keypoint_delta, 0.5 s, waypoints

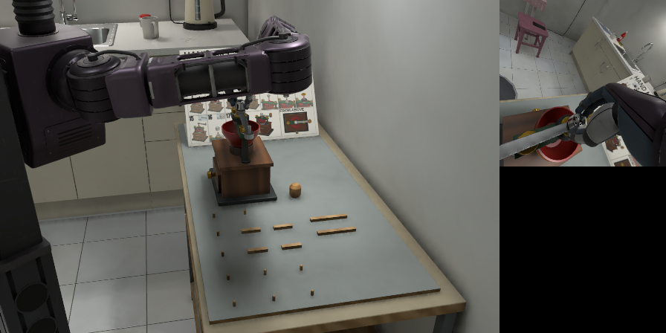R -24 414 1128, 0 100 -1, -78 0 63, 23, tips 14 20 105, 20 57 105, 6 56 106, -8 33 55, -18 33 50. Base. Camera 656, 0 46 89, 100 0 0

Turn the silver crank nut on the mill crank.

R500501499471499502531499497t500517495i499493498m499492496r500500497l501500498 B500500500
